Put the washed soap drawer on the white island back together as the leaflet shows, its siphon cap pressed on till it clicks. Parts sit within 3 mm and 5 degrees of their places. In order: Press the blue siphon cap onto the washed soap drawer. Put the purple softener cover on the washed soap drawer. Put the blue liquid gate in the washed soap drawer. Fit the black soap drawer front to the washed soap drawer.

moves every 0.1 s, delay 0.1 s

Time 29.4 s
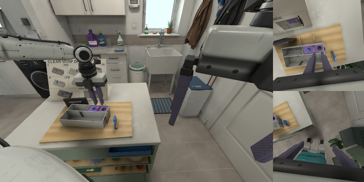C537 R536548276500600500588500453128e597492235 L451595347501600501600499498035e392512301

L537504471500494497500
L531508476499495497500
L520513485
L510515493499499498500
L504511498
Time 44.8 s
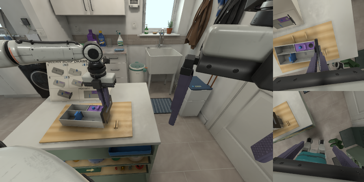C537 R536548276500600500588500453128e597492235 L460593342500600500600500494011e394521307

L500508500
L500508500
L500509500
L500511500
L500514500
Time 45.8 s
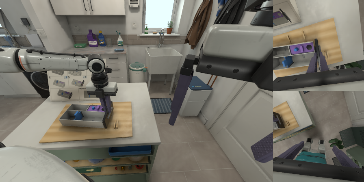C537 R536548276500600500588500453128e597492235 L461606342500600500600500494011e395523309

L500506500
L500504500
hold
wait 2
L500501500500500500519
hold
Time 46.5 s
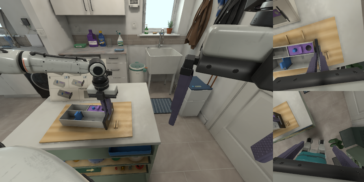C537 R536548276500600500588500453128e597492235 L460608342499600500600501493011e395524310

hold
hold
hold
hold
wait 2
L500495500
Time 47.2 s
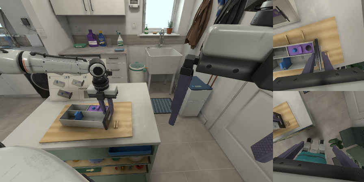C537 R536548276500600500588500453128e597492235 L460609342499600500600501493030e395524310

L500490500
L500483500
L500476499
L502467495
L503462490500500500540
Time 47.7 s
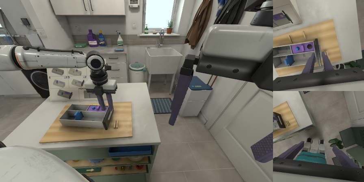C537 R536548276500600500588500453128e597492235 L461600342500600500600500494030e395522308

L503463485500500500540
L504469481500500500540
L504476482499500500540
L503482486499500500540
L502488491499500501540
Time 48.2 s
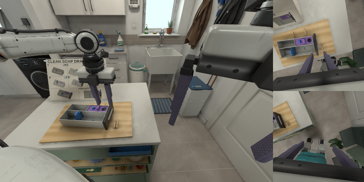C537 R536548276500600500588500453128e597492235 L463583334500600501600500494055e393517305

L502493494500500501540e501499501
L501497497500500500540
L500500499499500500540
L500500500500500500540
L500500500500500500539
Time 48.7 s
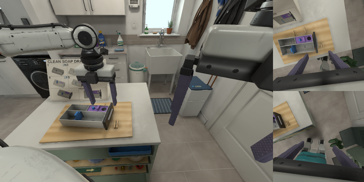C537 R536548276500600500588500453128e597492235 L463580331499600500600501494100e393517305

hold
hold
hold
hold
hold
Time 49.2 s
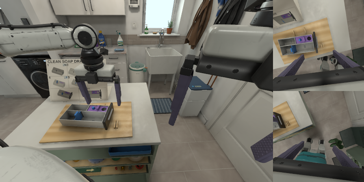C537 R536548276500600500588500453128e597492235 L463580331500600500600500494128e393517305

hold
hold
hold
hold
hold
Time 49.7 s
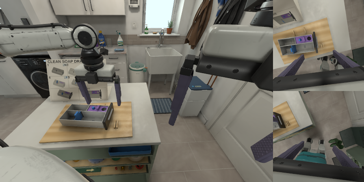C537 R536548276500600500588500453128e597492235 L463580331500600500600500494128e393517305

done
